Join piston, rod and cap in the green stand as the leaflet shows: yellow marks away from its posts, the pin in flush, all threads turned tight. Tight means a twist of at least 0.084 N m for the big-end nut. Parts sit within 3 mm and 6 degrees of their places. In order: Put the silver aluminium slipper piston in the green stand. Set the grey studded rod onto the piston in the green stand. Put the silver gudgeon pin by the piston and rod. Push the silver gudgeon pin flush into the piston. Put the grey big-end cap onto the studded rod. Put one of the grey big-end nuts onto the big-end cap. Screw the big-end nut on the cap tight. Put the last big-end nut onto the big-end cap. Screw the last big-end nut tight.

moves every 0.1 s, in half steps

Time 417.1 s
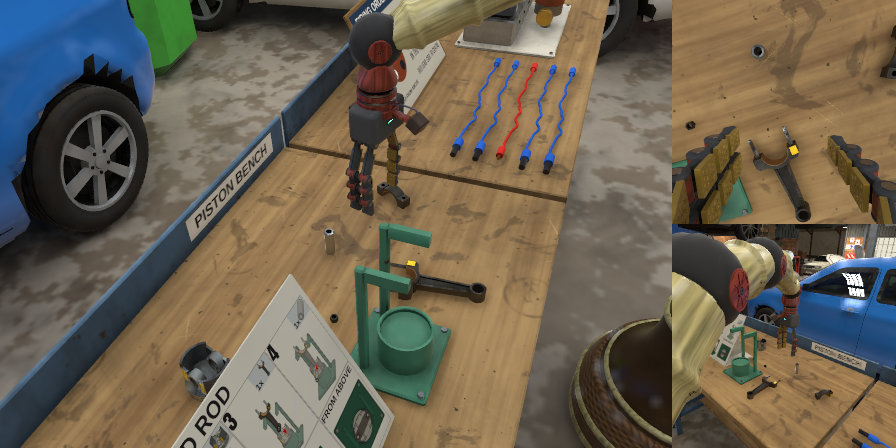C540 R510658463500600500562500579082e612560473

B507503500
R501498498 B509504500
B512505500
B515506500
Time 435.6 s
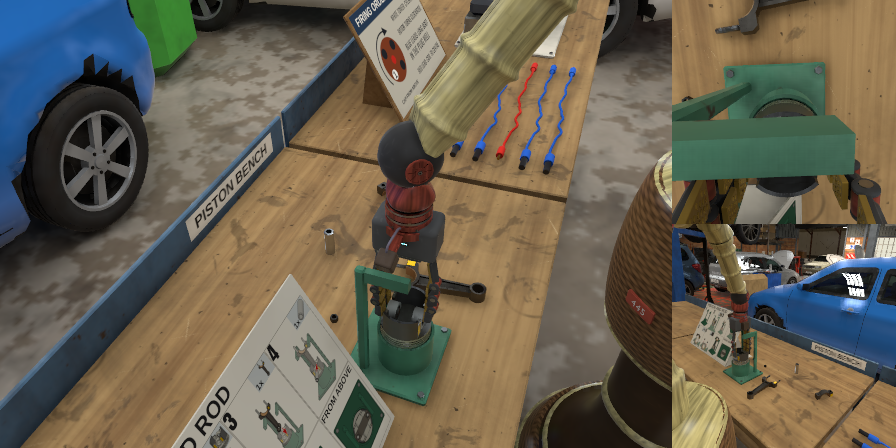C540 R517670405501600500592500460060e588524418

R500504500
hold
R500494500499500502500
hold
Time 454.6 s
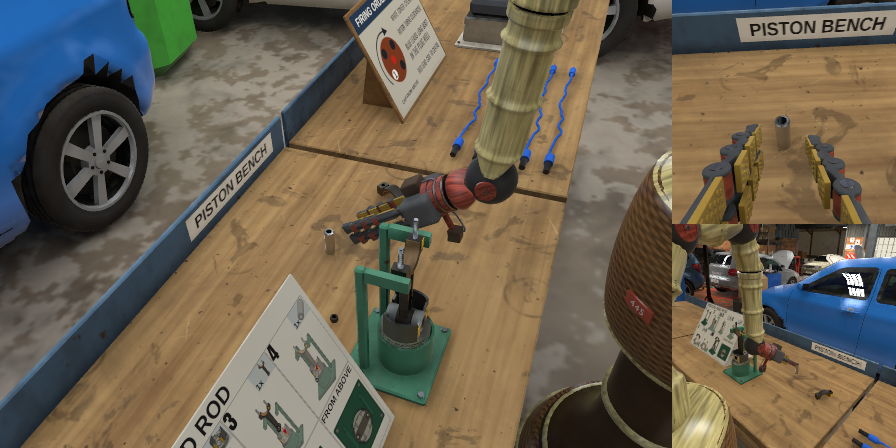C540 R502679465425558533541500591041e577536440

hold
hold
hold
hold
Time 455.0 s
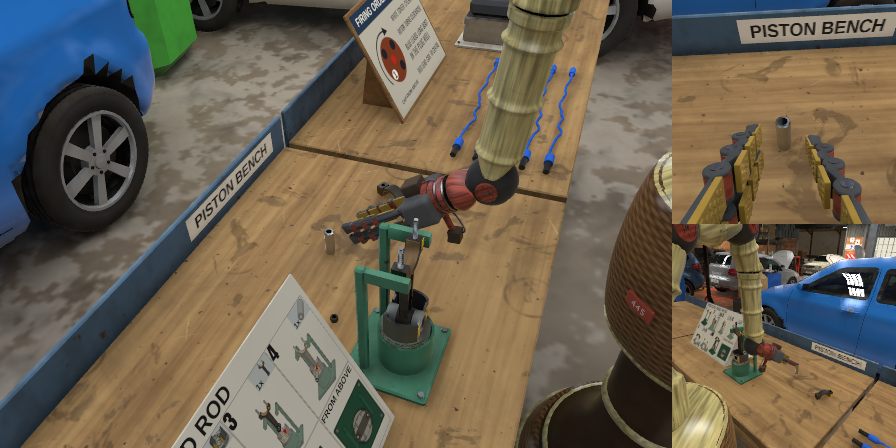C540 R502679465425557533541500591041e577537439

R501496498
R502496496
hold
hold
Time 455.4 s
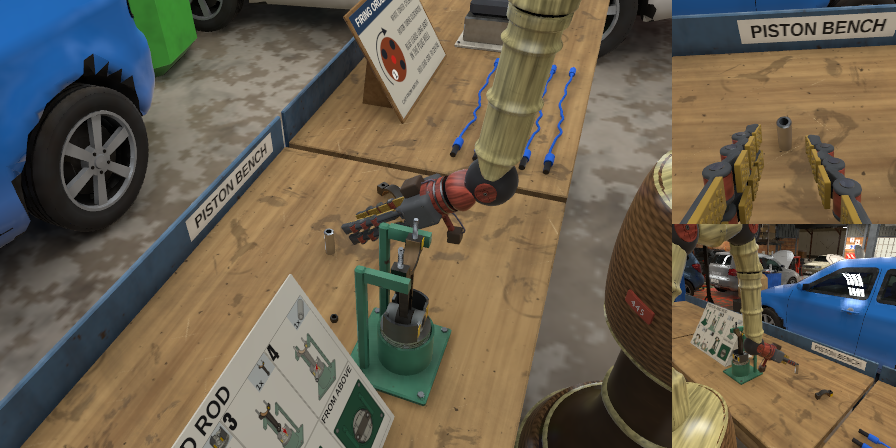C540 R502679464425557533541500591041e577537439

hold
R481514506
R461530516
R454536522
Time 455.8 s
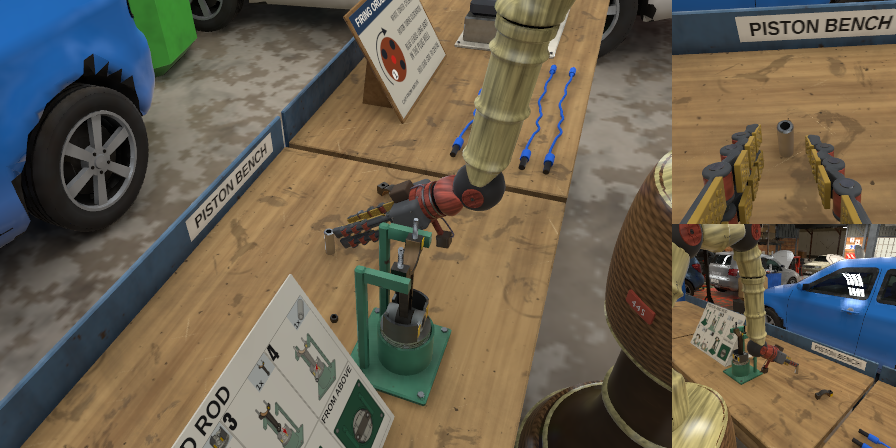C540 R498683466425557533541500591041e574541440

R459530520
R471520514
R479512510500500500469
R486508506
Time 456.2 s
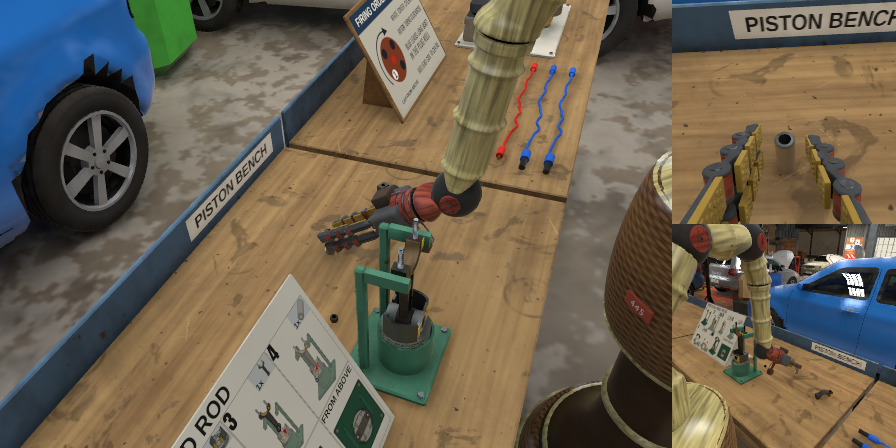C540 R489689470425557533541500591041e570547443

R488508505
hold
R500498500
hold
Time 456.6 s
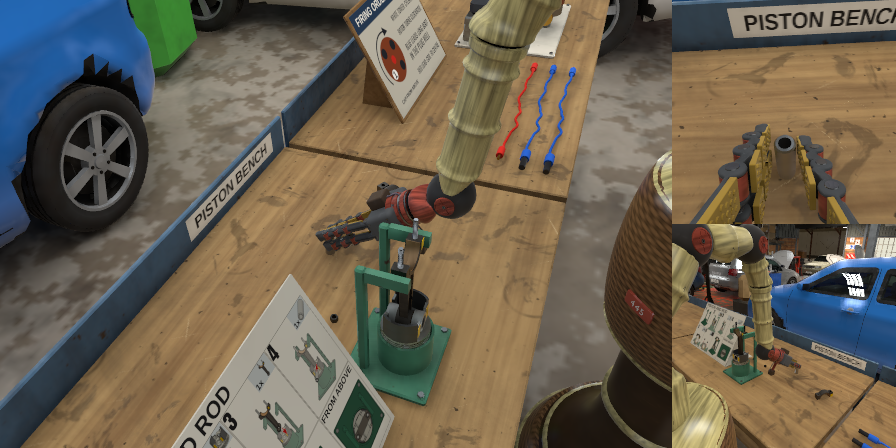C540 R488690470425557533541500591020e569549443

hold
hold
hold
R503488499
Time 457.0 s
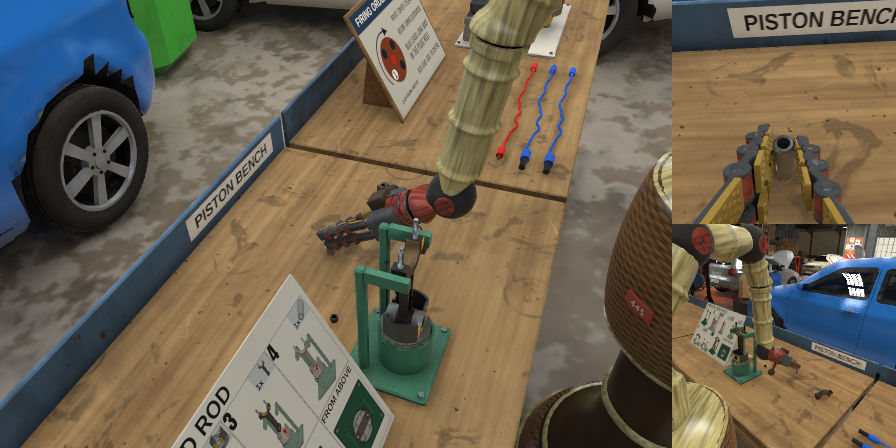C540 R488690470425557533541500591019e569549443

R505478498503498499500
R520458496507492495500
R541444489517486488500
R572444471530472479500
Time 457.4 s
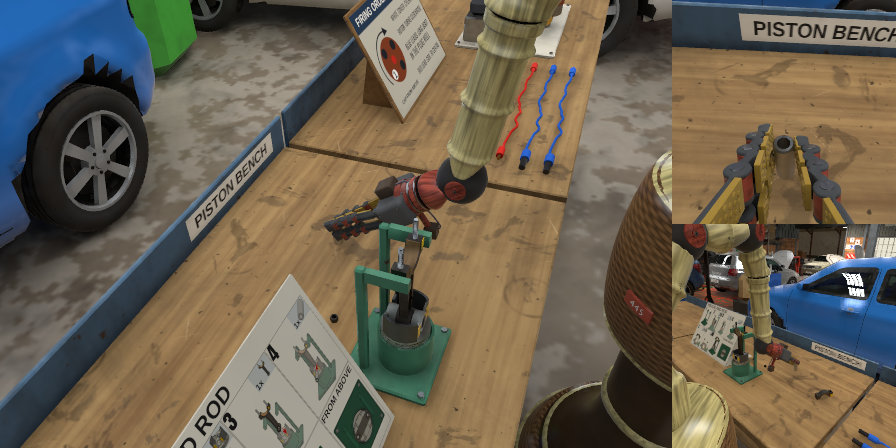C540 R494681469426559532533489594019e573541443

R596454449541458471500
R604466433545450468500
R600474424545446468500
R596480418545442468500
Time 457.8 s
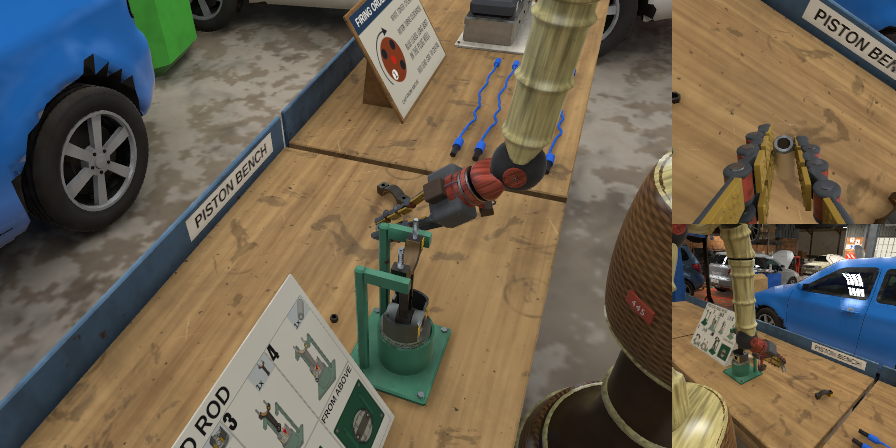C540 R516675454430566526491456589019e584527437

R592482412545438471500
R591486406545434476500
R588488403545430476500
R583490400546424478500
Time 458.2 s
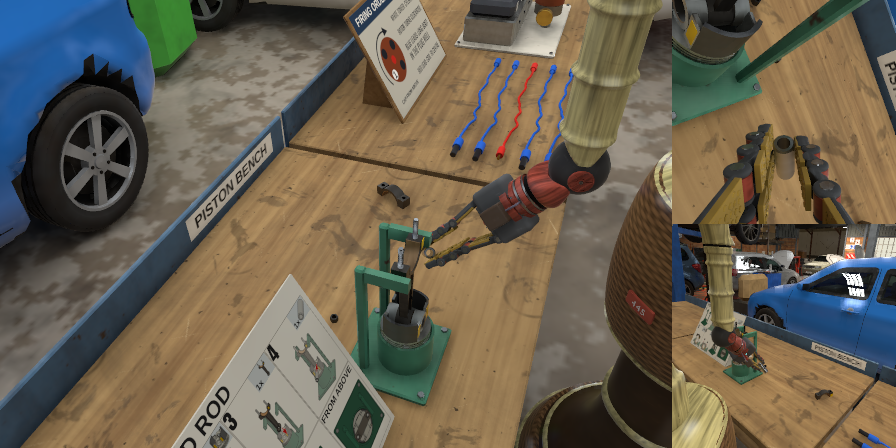C540 R535672434433572515444436553019e592519427

R575492397547420481500
R570496394550414484500
R561498394553410488500
R549500397553408493500
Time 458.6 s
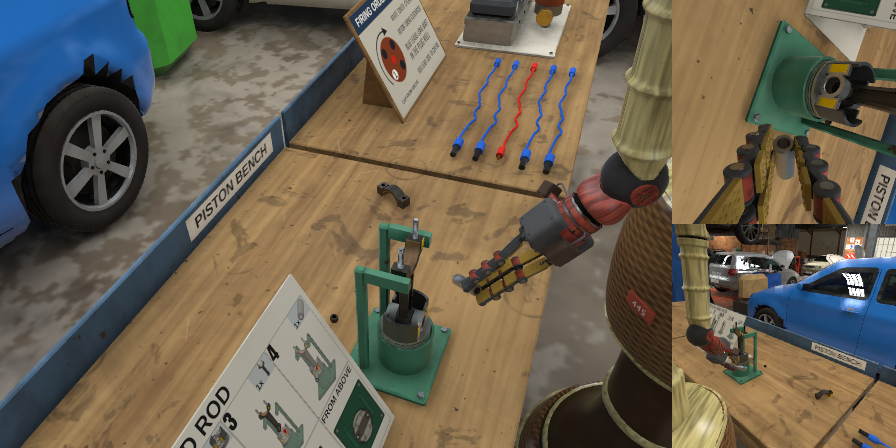C540 R549672412435576502425436483019e598515414

R530504403553410497500
R491508418552414503500
R458510437552420508500
R444508468539446508500
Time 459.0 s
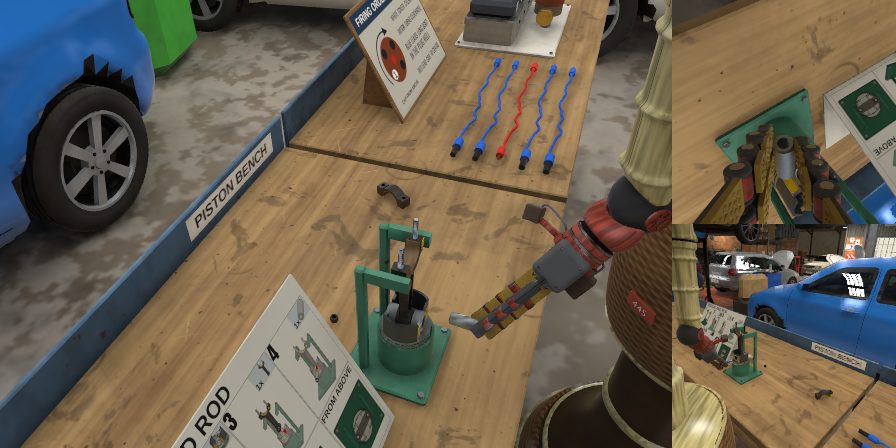C540 R545674396435575493455454423019e597517405

R451504491521472508500
R474498503509488504500
R494496504
hold
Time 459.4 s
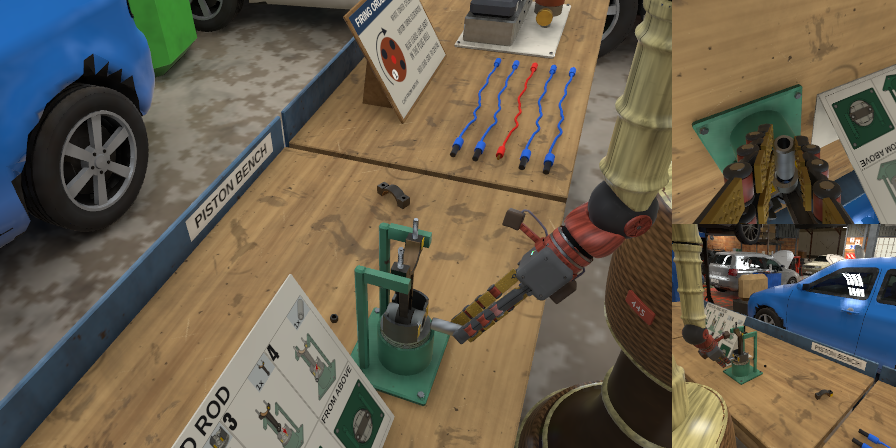C540 R540674396434575492463458417019e594518405

hold
hold
hold
R502498505
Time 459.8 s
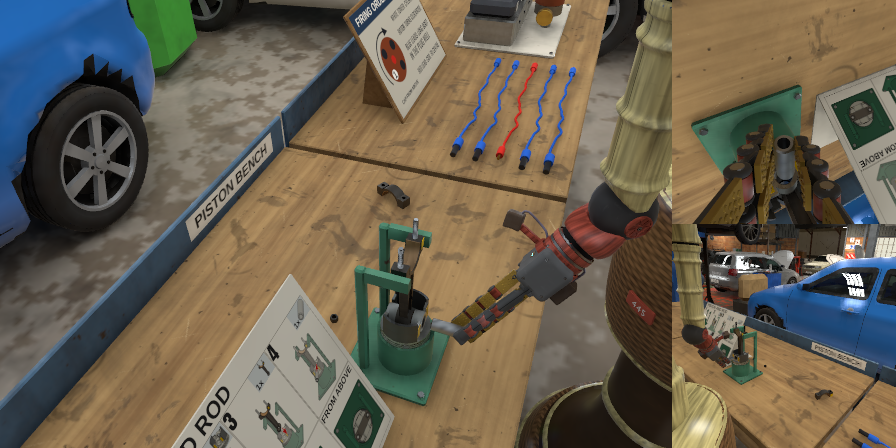C540 R540674396434575492463458417019e594518405

R501498507
hold
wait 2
R499496502
R496498505
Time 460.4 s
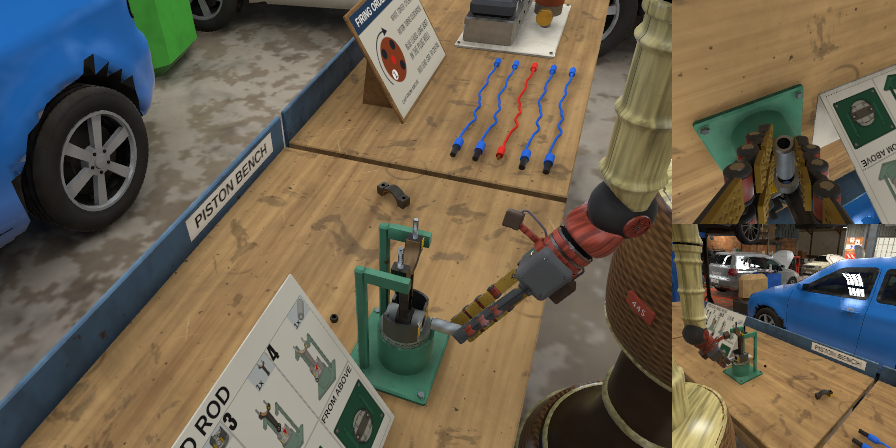C540 R540675396434575492463458417019e594519405

R493498505
R490498506
R490496506499498502500
R492496507
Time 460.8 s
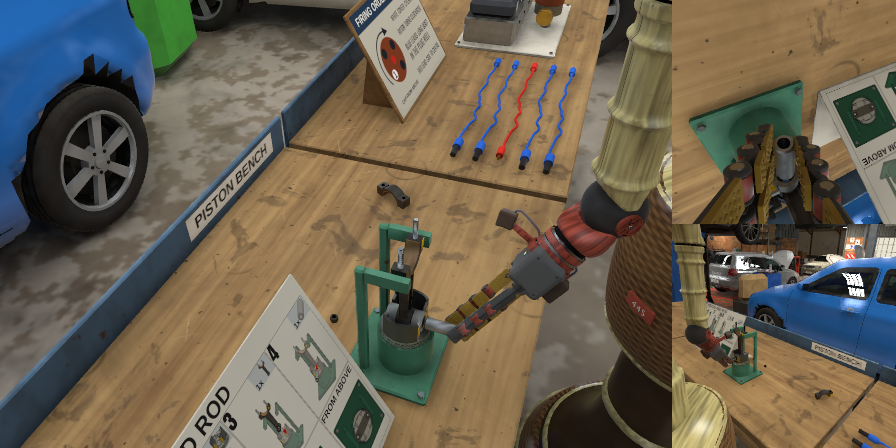C540 R538675397434574492463458417019e593519407

R494496508
R492498507
R490496506
R489496508
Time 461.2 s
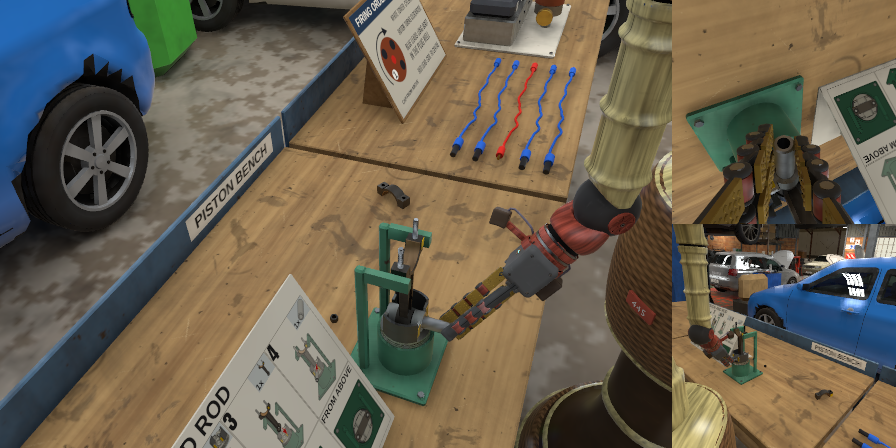C540 R535675398434574491464458417019e592519408

R490496506
R490496506
R492496507
R492496507
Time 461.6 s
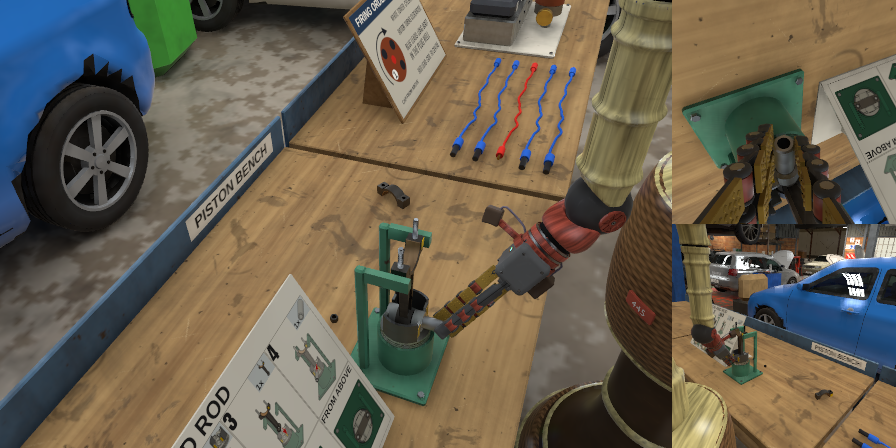C540 R533675399434574491464458417019e591519409

R492496507
R490496506
R490496506
hold
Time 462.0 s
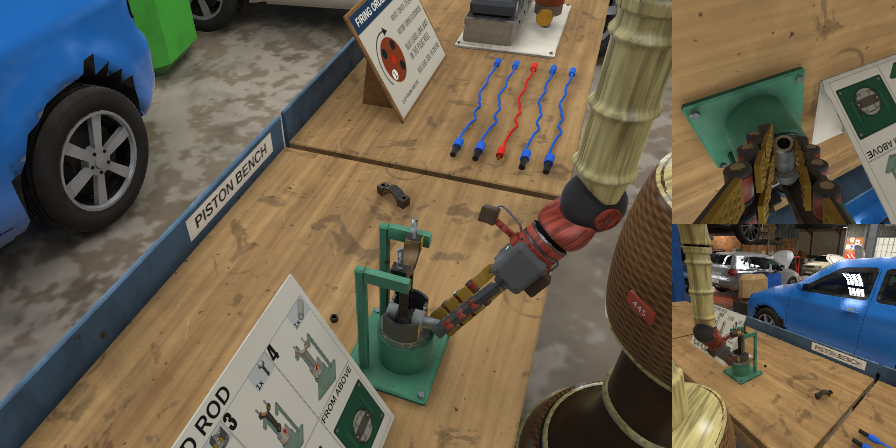C540 R532675399434575491464458417019e591519410

hold
R496496503500502500511
R504498502500500500500
R515498496
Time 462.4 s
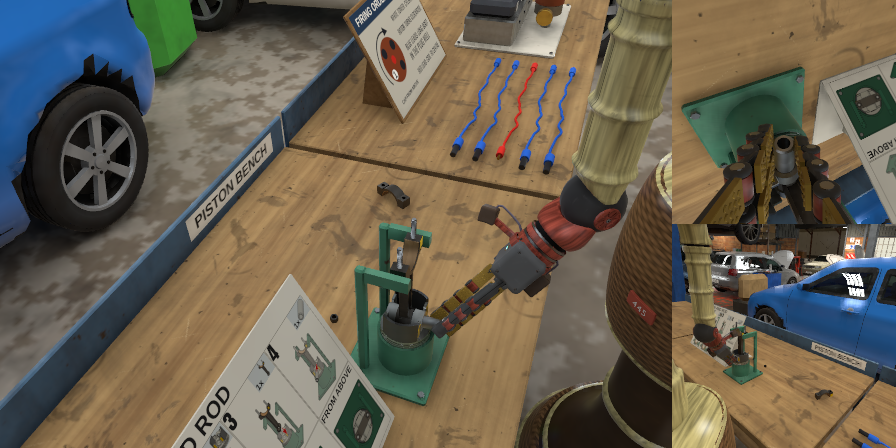C540 R532675399434575491464458417019e591519410

R528496489
R538496485
R537496485500502500487
R526498488
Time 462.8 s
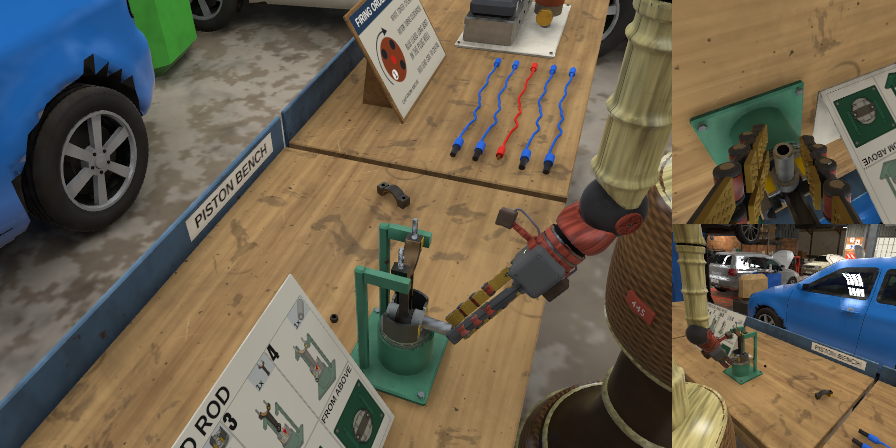C540 R538675397434575491464458417030e593519406

R515498492
R502500492
R494502490
R491502491
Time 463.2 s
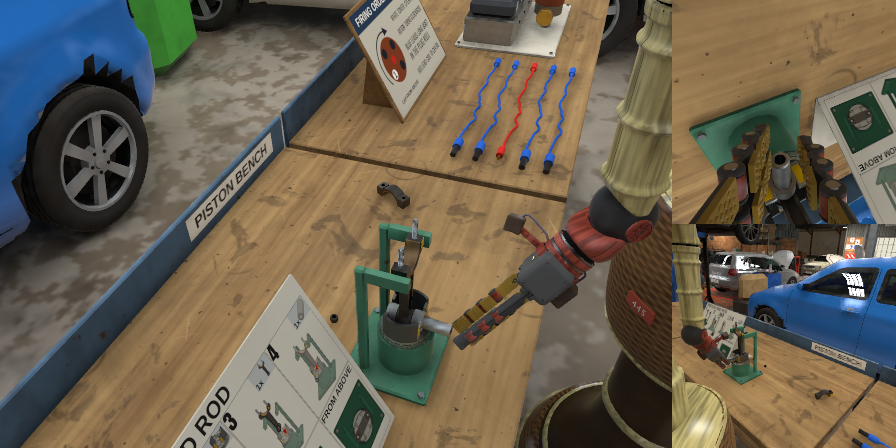C540 R540676394434575492463458417022e594519404

R493500492
hold
hold
hold
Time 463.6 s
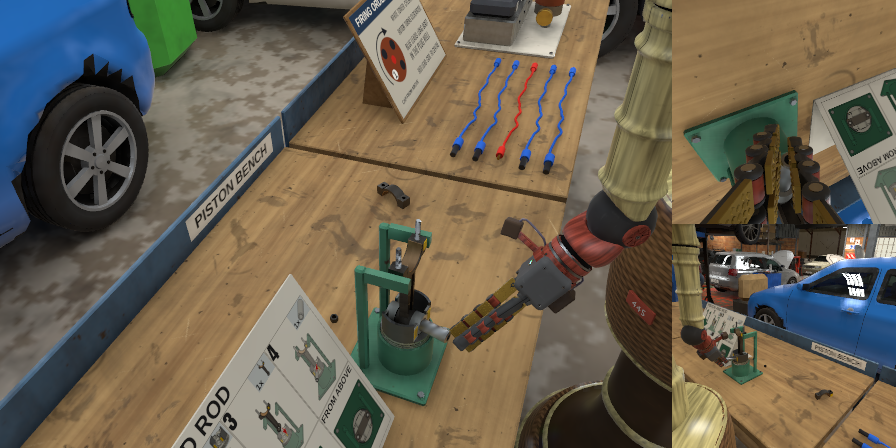C540 R539676393434575492463458417007e594520403

R497496501
R494496504
R490496506
R486496506
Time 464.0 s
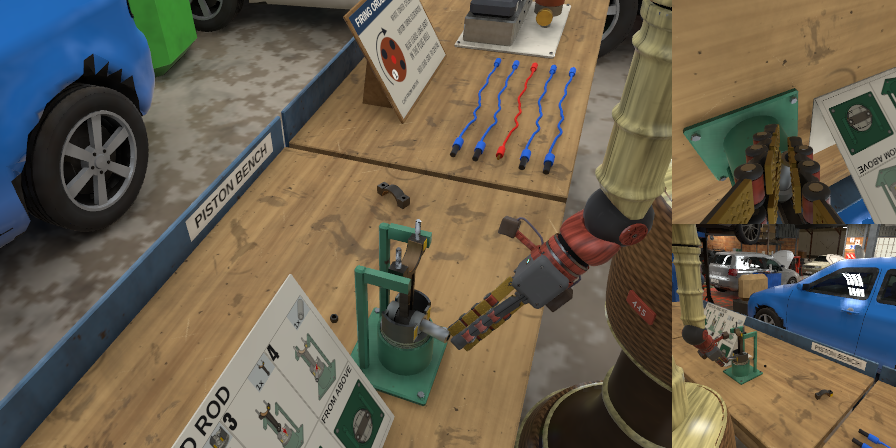C540 R538676394434575492463458417007e593520404

R487496505
R487496505
R485496504
R481496506
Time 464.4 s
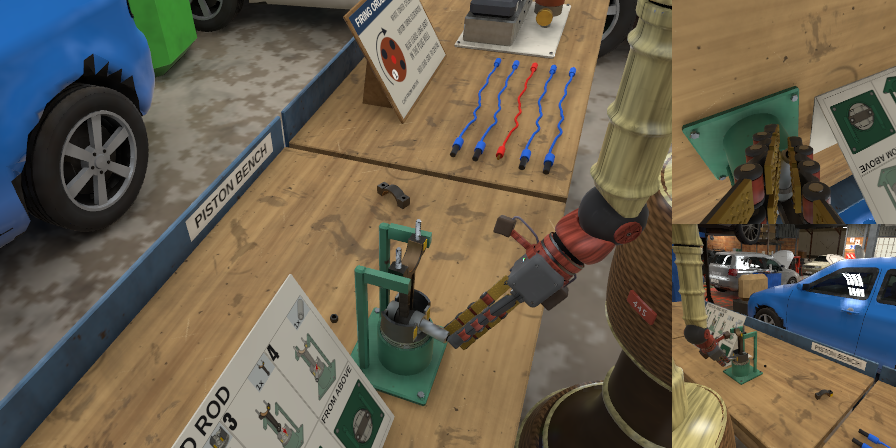C540 R537676394435575492463458417007e593520405

R479496507
R499498502500500500500
R498496499499500502500
hold
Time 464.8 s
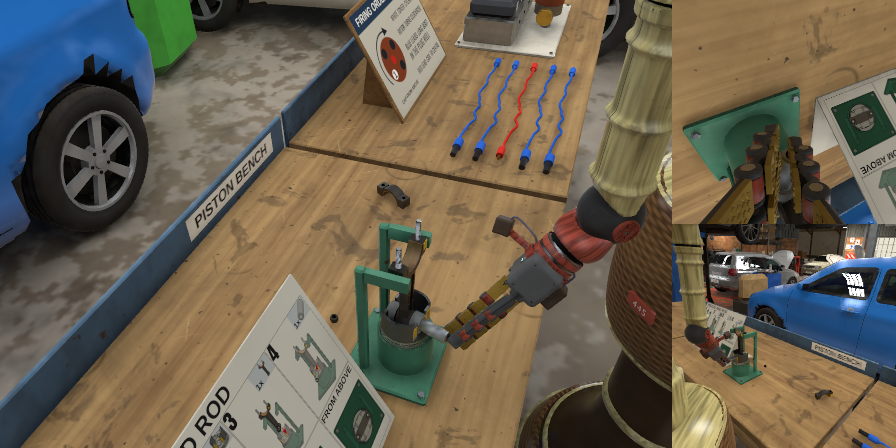C540 R537676394435576491463458417007e593520405

hold
hold
hold
R499494497500500504533
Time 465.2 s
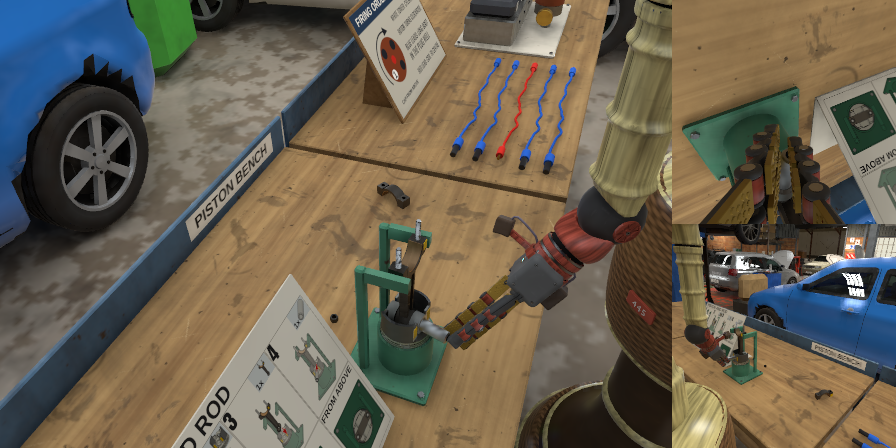C540 R537676394435575491463458417007e593520405

R503494495500502504500
R502496492499506502500
R499494493499510502500
R495494491501516503500
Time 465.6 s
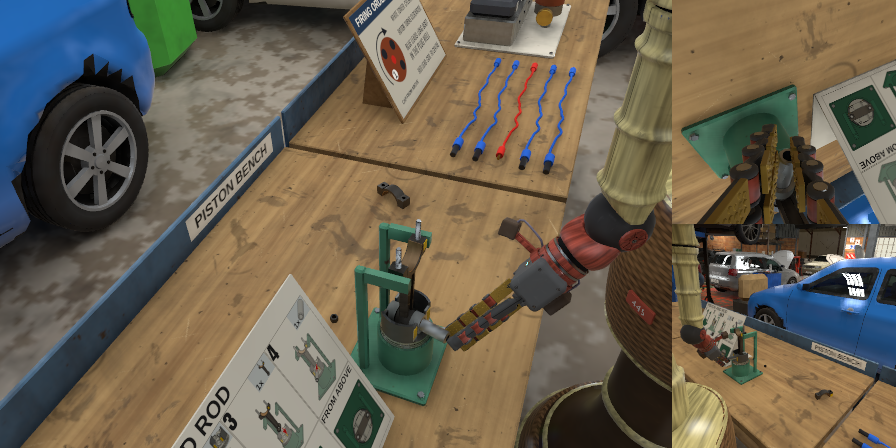C540 R537676393433574496458458419015e594520402

R495494493503522504500
R495494493503526504500
R496494494504524502500
R499496497502514501500
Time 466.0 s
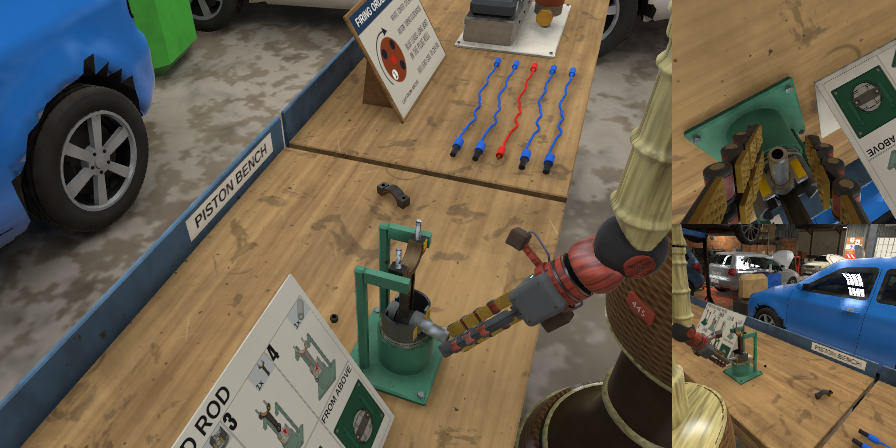C540 R536675391432573508447459426040e595521393

hold
hold
hold
hold
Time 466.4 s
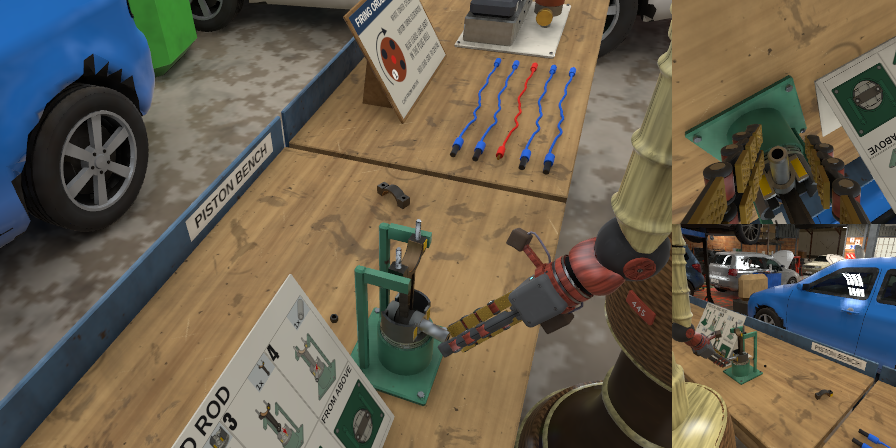C540 R536675391432573509446459427040e596521393

R502496501
hold
R504496502
hold
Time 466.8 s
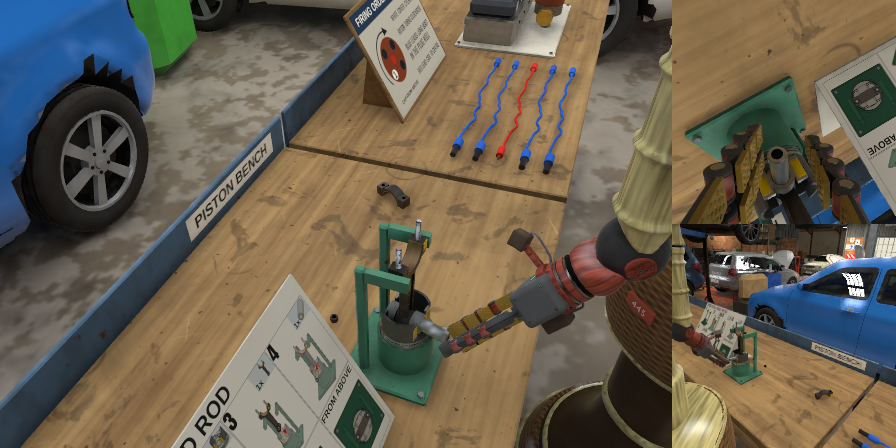C540 R536675391432573509446459427040e596521393

hold
hold
R494498513501500503492
R486500520503500504470
R484502523505498504500
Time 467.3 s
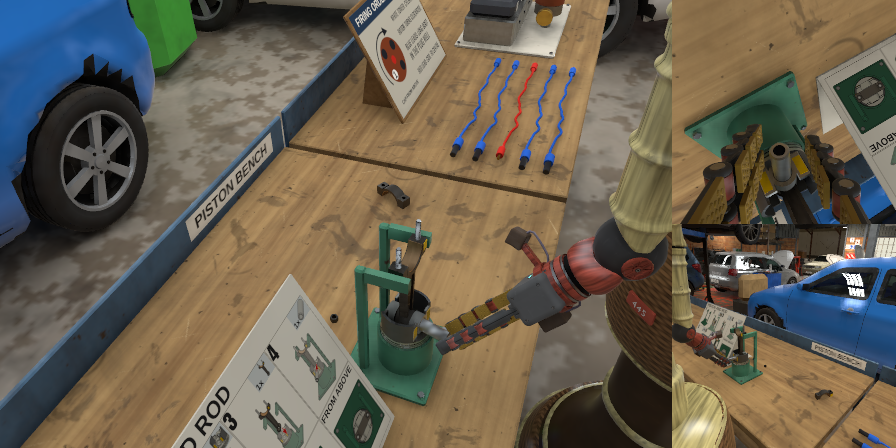C540 R535675393431572510446459426040e594522393

R486502520504498506500
R494500513
hold
hold
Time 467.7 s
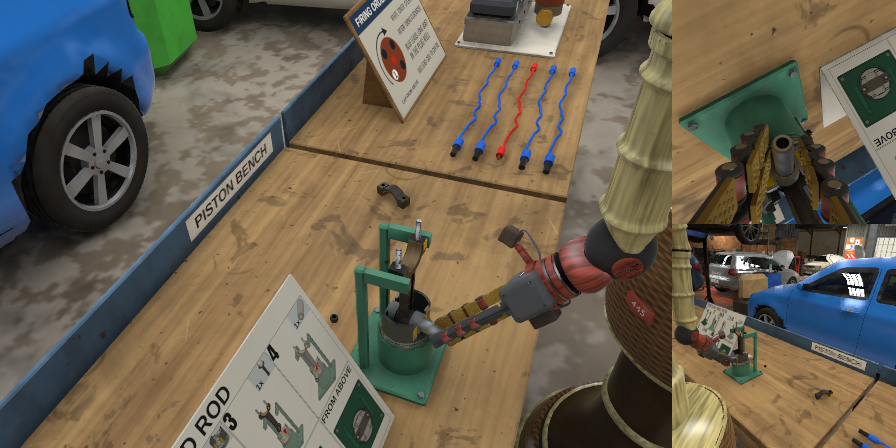C540 R532676395429570511448459425023e592523394

hold
R501498503
hold
hold
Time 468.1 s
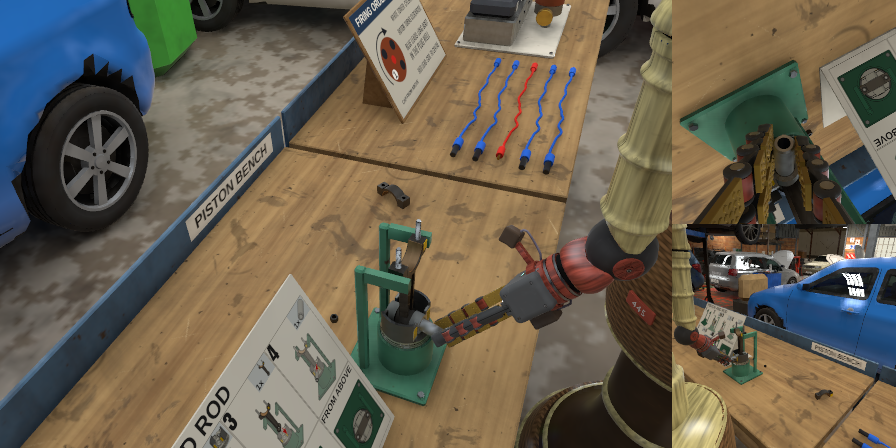C540 R533676395429570511448459425019e592523394

R502496510497486496500
R505494516497474492500
R507492521496470489500
R508492520495472491500
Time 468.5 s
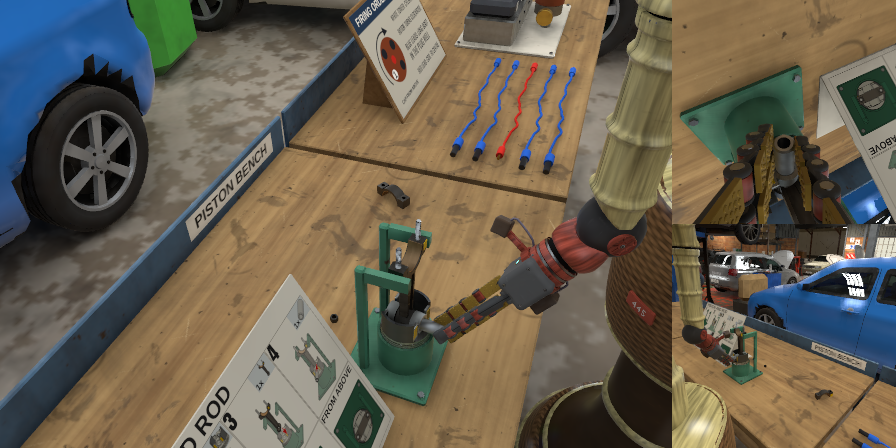C540 R533675397432573499458459419019e592521403

R505492513498484495500
hold
R502496501500500500500
hold
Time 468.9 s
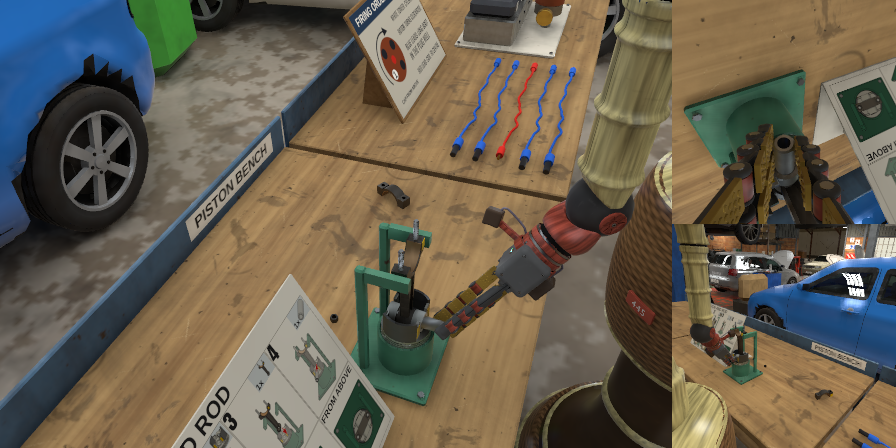C540 R534675399434575493463460416019e592519408

hold
hold
R497496505
R495496506
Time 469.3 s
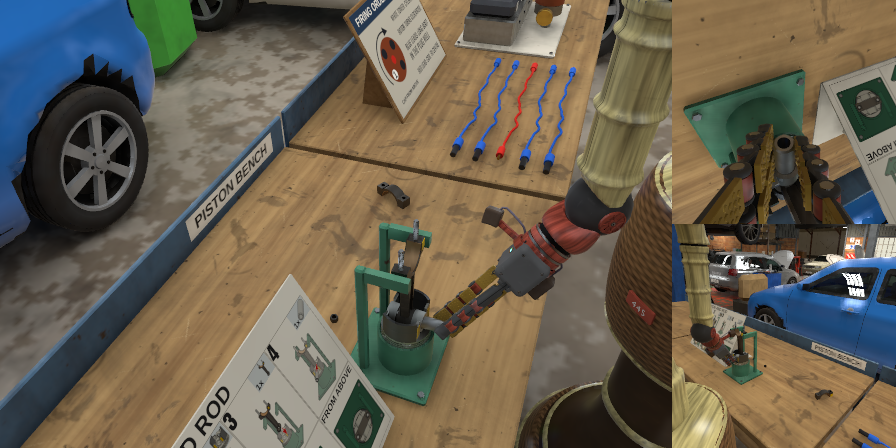C540 R533675399434575492463459416019e592519409

R492496507
R492496507
R492496507
R492496507
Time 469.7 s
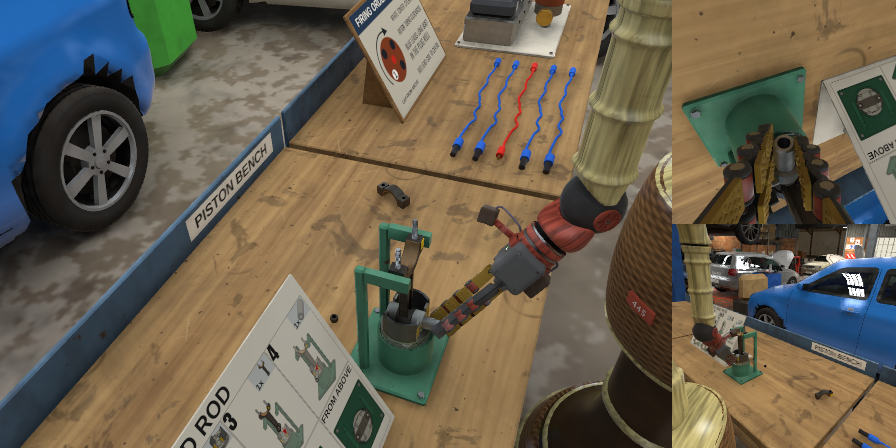C540 R532675399435575492463459416019e591519410

R489496508
hold
hold
hold
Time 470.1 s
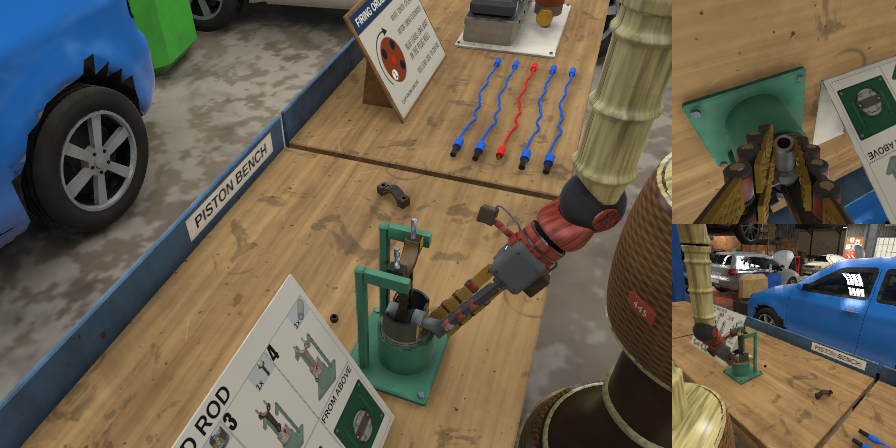C540 R532675399435575492463459416019e591519410

R501498503
R507498499
R509496500
hold
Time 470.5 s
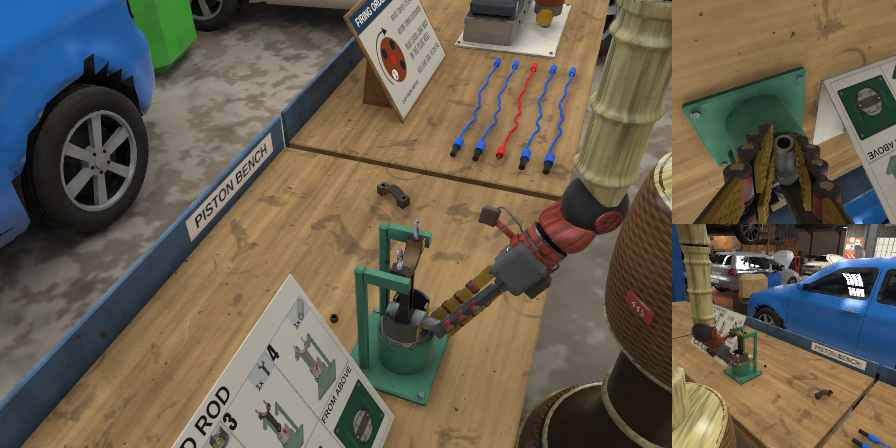C540 R532675399434575492463459416019e592519409

hold
hold
hold
R502496501504502500500
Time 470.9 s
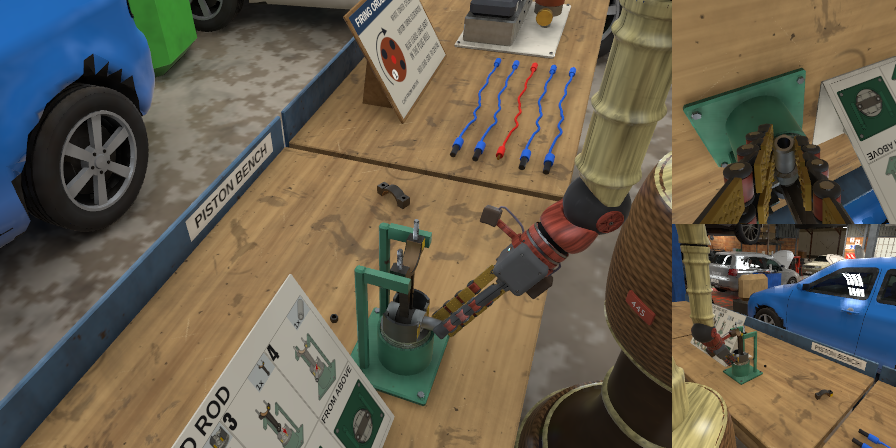C540 R533675399434575493463460416019e592519409

R500496500508502497500
R498494499512502495500
R498494499514502494500
R497494501517502493500
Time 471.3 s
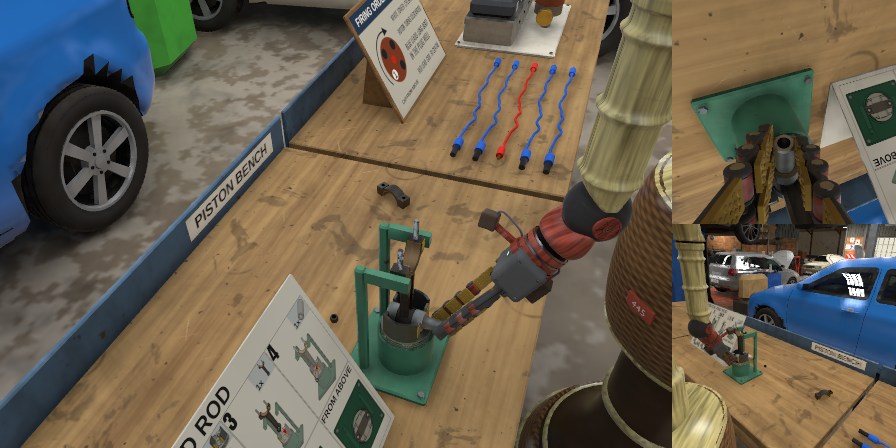C540 R533675399437578500460468414019e593518406

R497494501517500493500
R496494503516500495500
R495496502516500495500
R496494500513500495500
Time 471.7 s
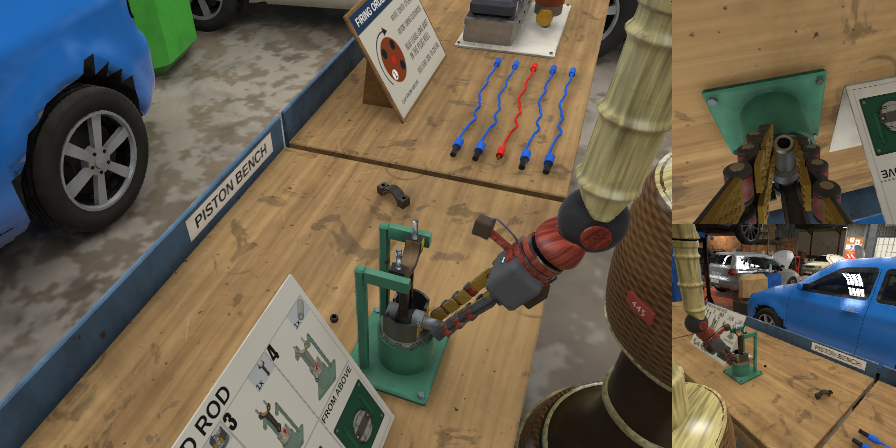C540 R532675398443581511458483411019e593516401

R497494501510500498500
R498496504507500499500
R498496504
hold
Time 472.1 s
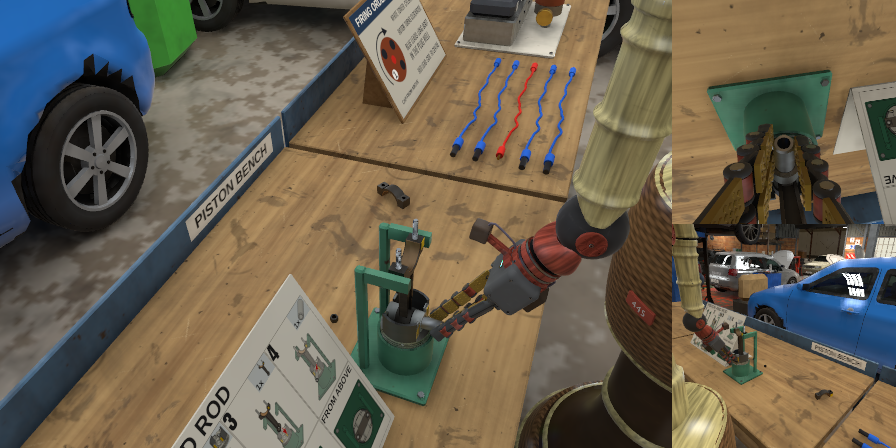C540 R532675398444582515458488410019e590515398

hold
hold
hold
R496496503502500501500
